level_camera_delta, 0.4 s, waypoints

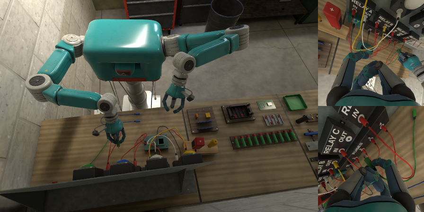R -191 798 175, 10 80 -59, -3 60 80, 0, tips 0 22 80, 11 0 123, 0 -7 98, -10 0 122. L 63 667 288, -18 80 -58, -24 -60 -76, 0, tips 0 -22 80, 15 0 123, 0 7 98, -15 0 123. Base. Camera 1860, 1 91 42, 100 -1 0

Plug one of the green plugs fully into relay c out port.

R528520438500501500500t500501505i484500491m500490490r517500489 L500500500500500500500t500499505i500500500m500510489r500500500 B500500500
